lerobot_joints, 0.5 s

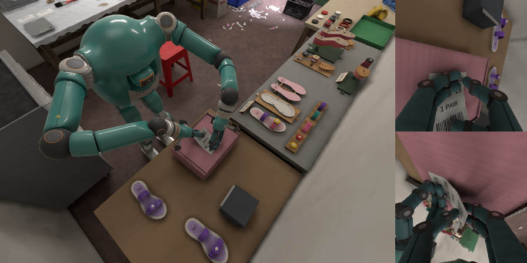R joints 103 65 -85 112 -102 30 58, 538 -11 899, 33 65 -69, -84 -14 -53, 2, tips 0 -12 144, 12 8 146, -12 8 146. L joints 85 39 -44 82 -100 67 -27, 616 -14 888, 21 -60 -78, 13 -77 63, 2, tips 0 11 145, 12 -9 146, -12 -7 146. Torso joints 409. Base. Camera 803 -327 1627, -34 38 -86, 73 68 1
{"right_j1.pos": 103.4, "right_j2.pos": 64.6, "right_j3.pos": -84.6, "right_j4.pos": 112.4, "right_j5.pos": -101.5, "right_j6.pos": 30.3, "right_j7.pos": 57.7, "right_grip.pos": 2, "right_thumb_x.pos": 0.0, "right_thumb_y.pos": -11.7, "right_thumb_z.pos": 144.1, "right_index_x.pos": 11.5, "right_index_y.pos": 7.6, "right_index_z.pos": 145.6, "right_middle_x.pos": -11.5, "right_middle_y.pos": 7.7, "right_middle_z.pos": 146.3, "left_j1.pos": 84.6, "left_j2.pos": 39.5, "left_j3.pos": -44.5, "left_j4.pos": 82.4, "left_j5.pos": -99.9, "left_j6.pos": 67.3, "left_j7.pos": -27.5, "left_grip.pos": 1, "left_thumb_x.pos": 0.0, "left_thumb_y.pos": 10.8, "left_thumb_z.pos": 145.2, "left_index_x.pos": 11.5, "left_index_y.pos": -8.6, "left_index_z.pos": 146.1, "left_middle_x.pos": -11.5, "left_middle_y.pos": -7.2, "left_middle_z.pos": 145.8, "t1.pos": 409.4, "forward.pos": 0.0, "left.pos": 0.0, "turn_left.pos": 0.0}

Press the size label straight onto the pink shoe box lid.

{"right_j1.pos": 103.5, "right_j2.pos": 64.7, "right_j3.pos": -84.5, "right_j4.pos": 112.3, "right_j5.pos": -101.3, "right_j6.pos": 30.3, "right_j7.pos": 57.5, "right_grip.pos": 15, "right_thumb_x.pos": 0.0, "right_thumb_y.pos": -17.5, "right_thumb_z.pos": 145.1, "right_index_x.pos": 11.5, "right_index_y.pos": 15.6, "right_index_z.pos": 146.6, "right_middle_x.pos": -11.5, "right_middle_y.pos": 22.3, "right_middle_z.pos": 146.2, "left_j1.pos": 84.0, "left_j2.pos": 39.2, "left_j3.pos": -44.7, "left_j4.pos": 82.1, "left_j5.pos": -100.1, "left_j6.pos": 66.7, "left_j7.pos": -27.9, "left_grip.pos": 10, "left_thumb_x.pos": 0.0, "left_thumb_y.pos": 11.0, "left_thumb_z.pos": 145.3, "left_index_x.pos": 11.5, "left_index_y.pos": -15.5, "left_index_z.pos": 148.1, "left_middle_x.pos": -11.5, "left_middle_y.pos": -21.4, "left_middle_z.pos": 149.9, "t1.pos": 408.9, "forward.pos": 0.0, "left.pos": 0.1, "turn_left.pos": 0.0}
